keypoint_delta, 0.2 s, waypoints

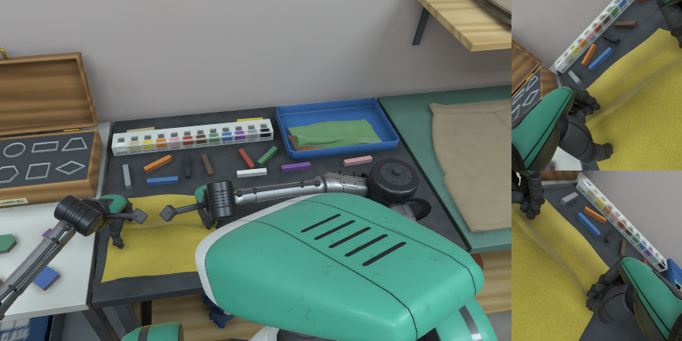R -108 778 592, -1 100 2, -31 -2 95, 0, tips 16 33 123, 22 47 124, 5 45 124, -12 47 122, -28 49 109. L -302 778 563, -1 100 2, 1 2 -100, 61, tips 15 -9 124, 21 -85 126, 4 -85 126, -13 -86 121, -27 -88 109. Base. Camera 1593, 1 72 70, 100 -1 0

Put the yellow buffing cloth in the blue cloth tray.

R500502500499500502499500502t503534484i496481490m500492495l500500500 L500503499500501514500500492t500494500i500506499m500508499r500509500l500509500 B500500500
